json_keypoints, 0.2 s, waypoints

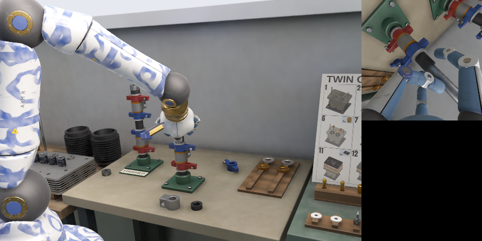R 498 -12 931, 50 52 -69, 50 47 72, 48, tips 0 29 102, 29 17 147, -29 17 147. Base. Camera -173 -727 1268, 66 69 -28, 70 -71 -9
{"arm": {"points": [437.5, -74.6, 1013.8, 480.8, -27.8, 906.7, 514.9, 4.0, 955.7], "thumb": [0.0, 28.9, 102.4], "index": [28.8, 16.6, 146.5], "middle": [-28.8, 16.6, 146.7]}, "base": [0.0, 0.0, 0.000]}

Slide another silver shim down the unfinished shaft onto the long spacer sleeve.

{"arm": {"points": [434.8, -80.0, 1013.8, 477.2, -32.6, 906.1, 511.9, 0.4, 957.1], "thumb": [0.0, 28.8, 102.4], "index": [30.6, 17.5, 146.5], "middle": [-30.6, 17.6, 146.6]}, "base": [0.1, 0.1, 0.000]}
